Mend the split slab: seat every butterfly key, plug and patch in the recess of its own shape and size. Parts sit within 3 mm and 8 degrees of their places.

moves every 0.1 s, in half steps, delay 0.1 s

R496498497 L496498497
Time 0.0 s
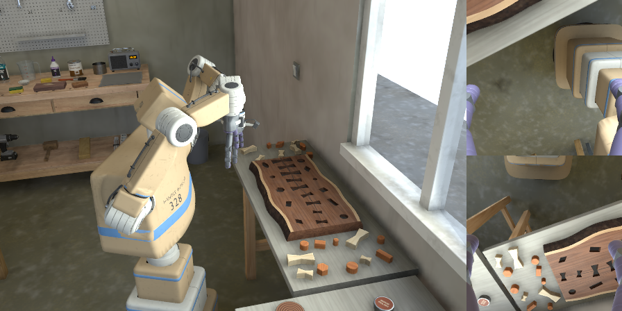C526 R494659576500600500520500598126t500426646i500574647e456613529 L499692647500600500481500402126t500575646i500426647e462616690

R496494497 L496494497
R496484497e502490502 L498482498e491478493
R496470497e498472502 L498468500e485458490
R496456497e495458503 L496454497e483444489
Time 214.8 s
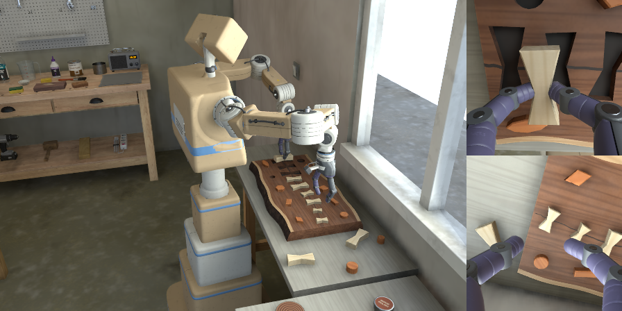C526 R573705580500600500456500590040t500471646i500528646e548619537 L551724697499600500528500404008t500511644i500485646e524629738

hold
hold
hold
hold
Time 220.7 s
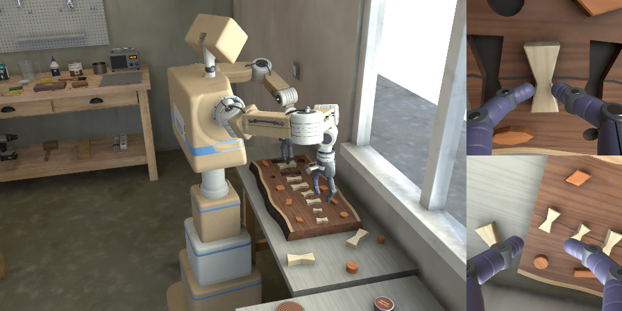C526 R573705580500600500456500590040t500471646i500528646e548619536 L553727693500600500528500404018t500517645i500482646e525632732

L497498504500476500500t500496501i500504501
L497498504500436500500
L496498501500404500500t500495500i500504500e500508498
L496498501500390500500t500494500i500506500
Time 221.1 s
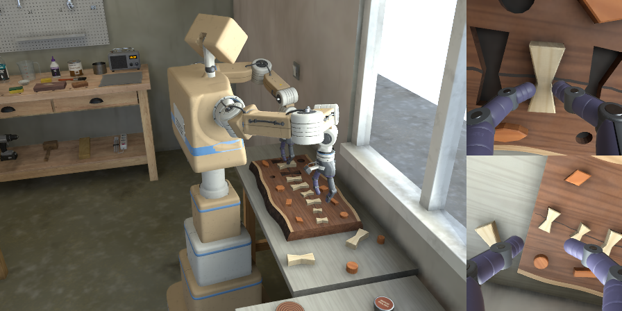C526 R573705580500600500456500590040t500471646i500528646e548619537 L553727693500600500554500416012t500514646i500485647e525634732

L496496499500388500500t500494500i500506500e501496494
L496498501500390500500t500495500i500505500
L498498502500390500500t500495500i500506500e501500496
L498498502500388500500t500499499i500502499e498502498
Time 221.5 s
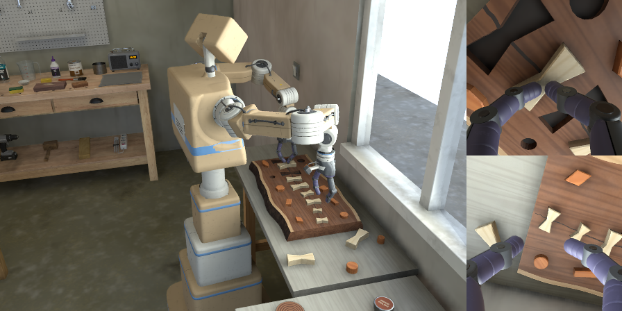C526 R573705580500600500456500590040t500471646i500528646e548619537 L553727693500600500595500469001t500508646i500490647e525634732

L496506501500412500500t500495498i500507497e503500492
L494522501500456498500t500491496i500513494
L494530501t500488495i500517492
L490536502500500502500
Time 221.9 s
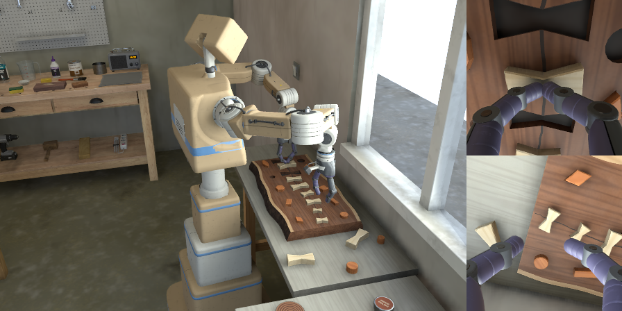C526 R573705580500600500456500590040t500471646i500528646e548619537 L554728693501600500596499528000t500504645i500493646e525634732

L491536505
hold
hold
R504506486t500501500 L490504502i500515494
